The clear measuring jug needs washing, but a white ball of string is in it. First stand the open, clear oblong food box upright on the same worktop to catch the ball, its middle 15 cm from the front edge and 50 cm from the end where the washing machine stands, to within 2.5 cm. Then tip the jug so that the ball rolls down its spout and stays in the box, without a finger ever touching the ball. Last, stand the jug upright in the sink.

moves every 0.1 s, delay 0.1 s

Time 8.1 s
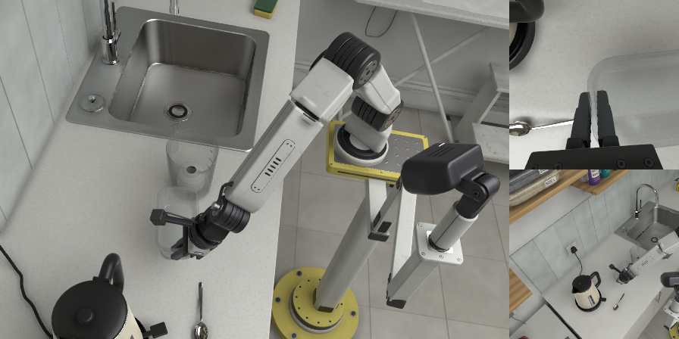C550 R496735383450586502489492599006

R539522502501496500500
R526524503
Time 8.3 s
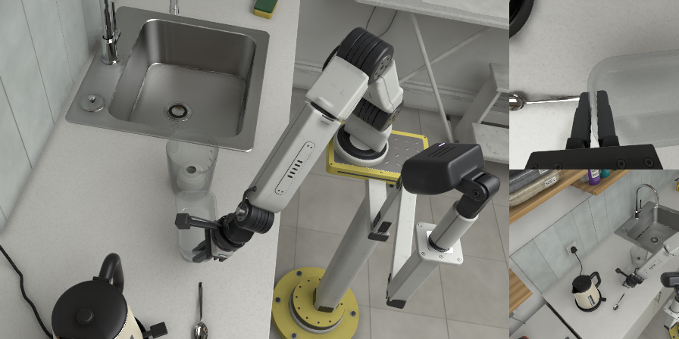C550 R505739384449586501486491599006

R514521502
R505515501500500499500
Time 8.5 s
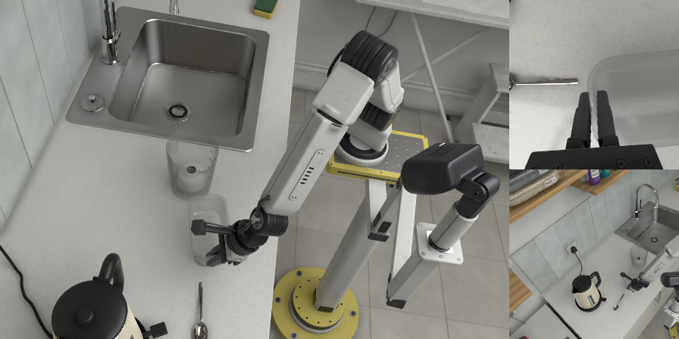C550 R510745384449586500485491598006

R501508500
R500503500
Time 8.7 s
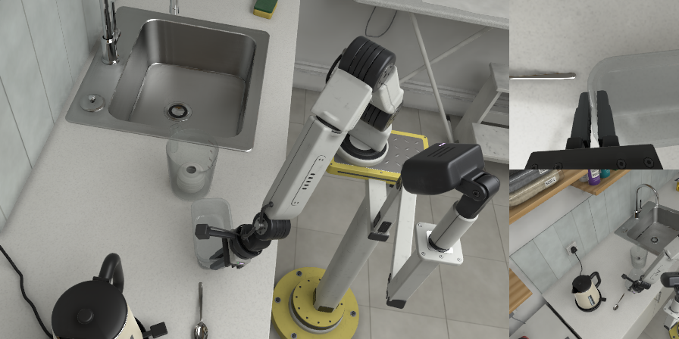C550 R511746384450587500485491598006

R500501500
hold
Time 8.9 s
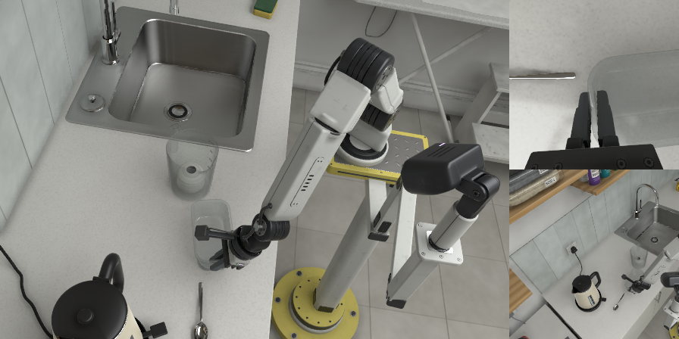C550 R511747384450587500485491598006

hold
R500501500499500500533
hold
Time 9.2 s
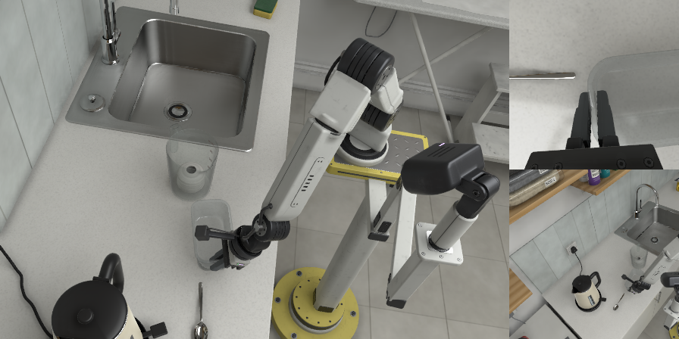C550 R511747384450587500485491598006

hold
hold
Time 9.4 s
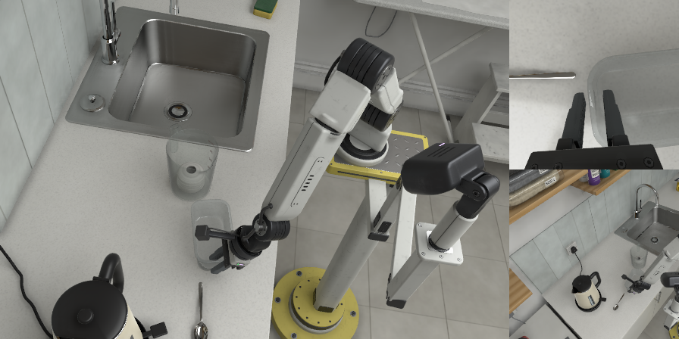C550 R511747384450587500485492598039

hold
hold
R501498500
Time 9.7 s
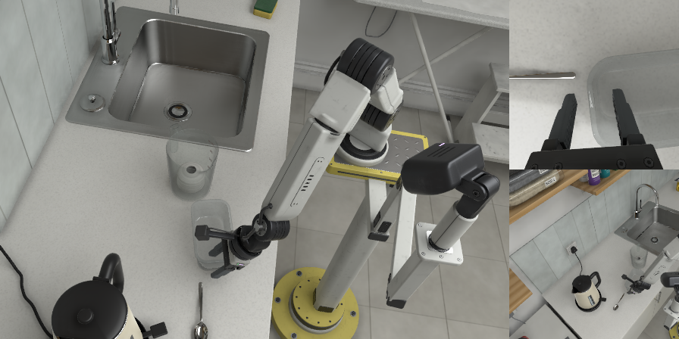C550 R511747384450587500485492598039

R502496500
R504492500
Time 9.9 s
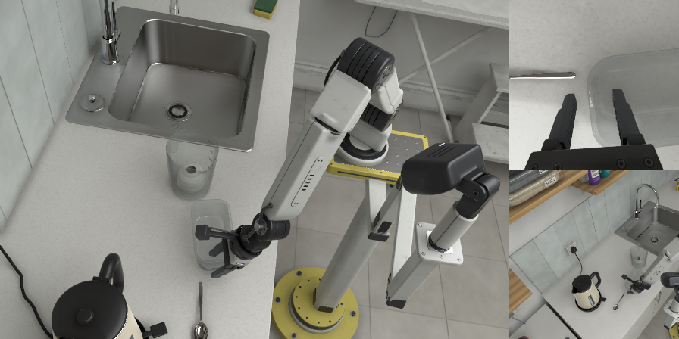C550 R511746384450587500485492598039

R507488500
R508485502500503500512
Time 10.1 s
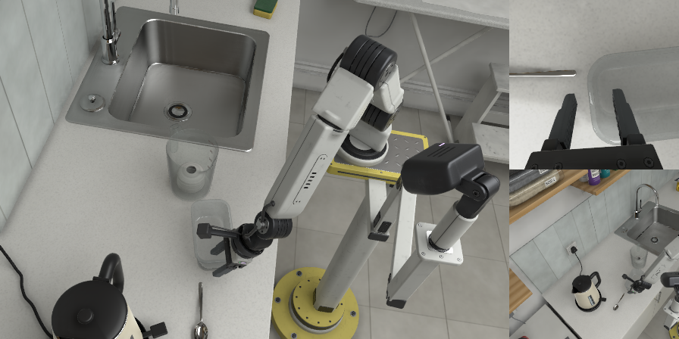C550 R512744385450587500485492599039

R507483504498507500500
R504482508496513500500
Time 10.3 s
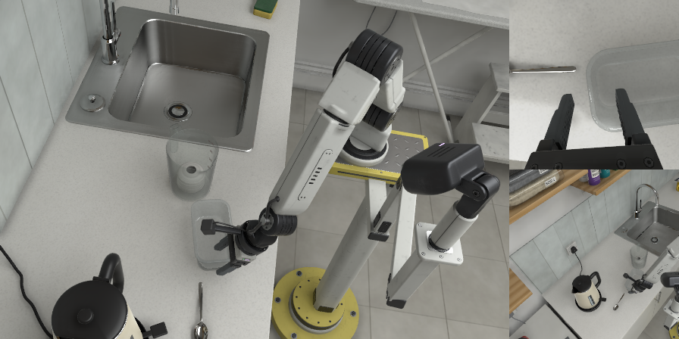C550 R514740385450587501489493599051

R501482513495519500500
R497483518494525500500
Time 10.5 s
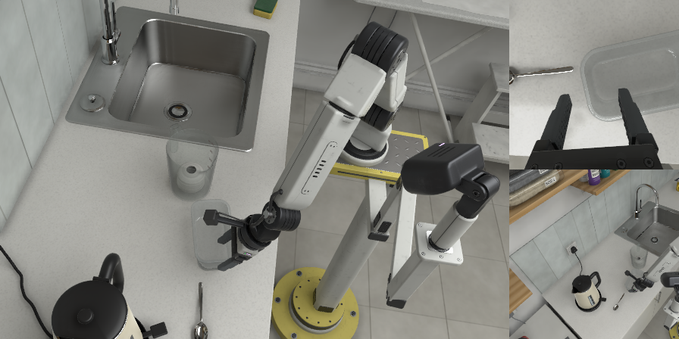C550 R514736388450587504503497600051

R495483521493530500500
R494482524492535500500
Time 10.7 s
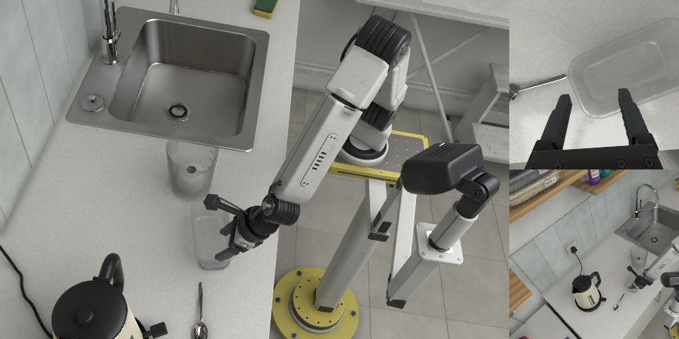C550 R513733392452587510524502597051

R493481527491539501500
R492480529490542501500
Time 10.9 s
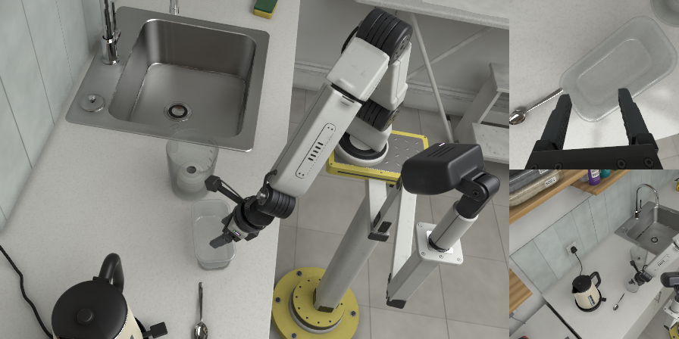C550 R511729398456588517550508586051

R491480530490544501500
R490481531491545501500
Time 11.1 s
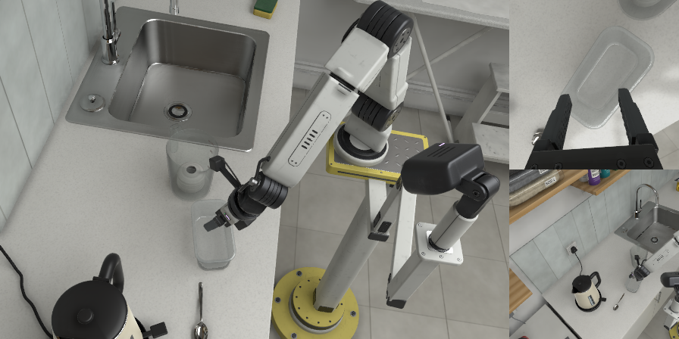C550 R509724404462589524574514565051

R490481532491545501500
R490482533491546501500
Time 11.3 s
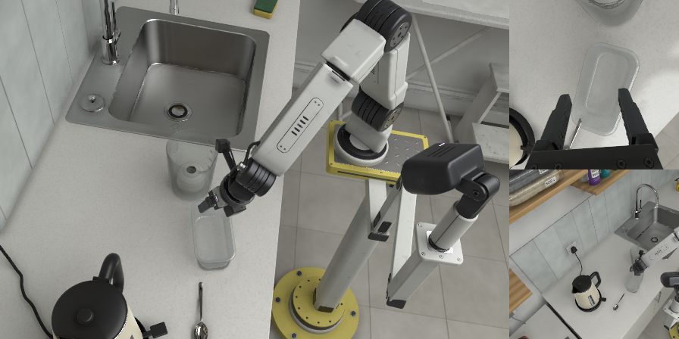C550 R507720411471591529591518536051

R490482533492546501500
R489483533493546501500
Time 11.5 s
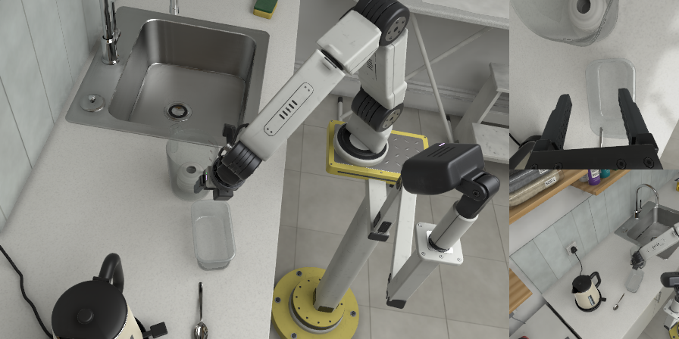C550 R505717418481593531598520503051

R488484532493546501500
R488485533493547500500
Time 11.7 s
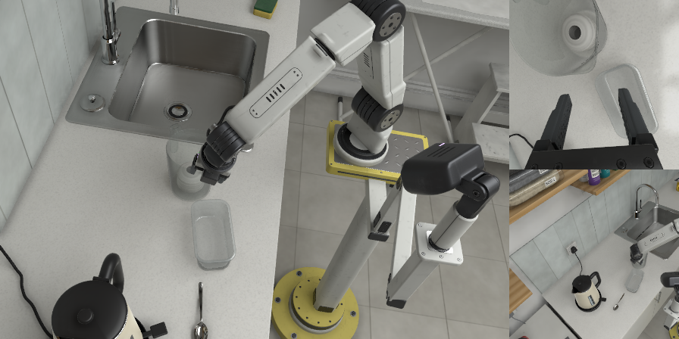C550 R502713424491595531593519469051

R487486533493547500500
R487487533493546499500
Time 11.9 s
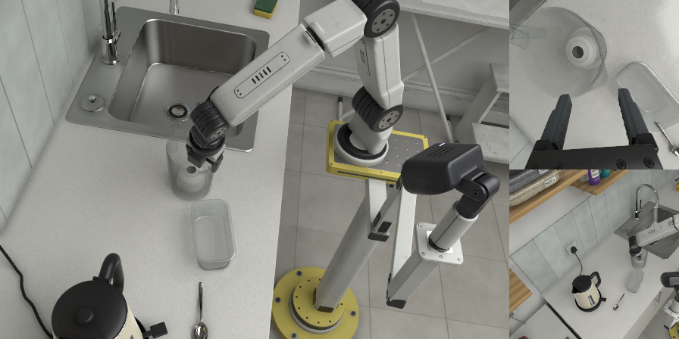C550 R499710431501596527577517438051

R486489533494546498500
R485491533494547498500
